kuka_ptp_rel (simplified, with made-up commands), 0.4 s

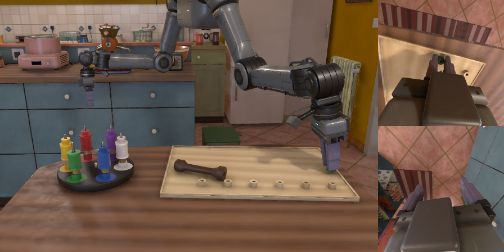R joints 11 0 2 89 0 -100 -2, 497 -261 838, 0 0 -100, 0 -100 0, 94. L joints -11 26 95 75 -12 -99 84, -66 791 893, -20 5 -98, 25 97 0, 18. Torso joints 498. Base. Camera 484 1438 1247, -26 -91 -31, -96 28 -1

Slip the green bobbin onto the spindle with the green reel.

R: PTP_REL {A1 -0.08, A2 0.01, A3 0.02, A4 0.08, A5 -0.01, A6 -0.03, A7 -0.01}
L: PTP_REL {A1 4.35, A2 -1.25, A3 -6.38, A4 8.42, A5 0.53, A6 -6.96, A7 0.57}
L: GRIP(13.9)
